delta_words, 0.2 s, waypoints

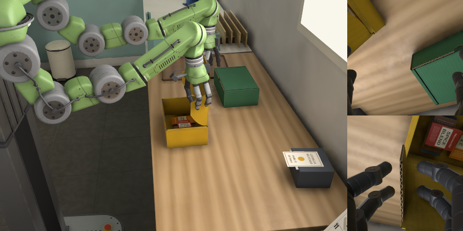R 68 656 1088, 10 100 1, -38 3 92, 30, tips 18 -24 146, 18 23 146, -18 23 146, -18 -23 146. L 124 671 1387, 0 99 -14, 47 12 87, 126, tips 18 76 145, 18 -76 146, -18 -76 146, -18 76 146. Base. Camera 1711, -2 55 84, 100 3 0

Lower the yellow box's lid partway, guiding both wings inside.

R left 2 away 4 tipaway 1 cw 5 close 8t500504500i500496500m500497500r500504500 L away 1 tipaway 0t500501500i500501500m500500500r500500501 B500499500
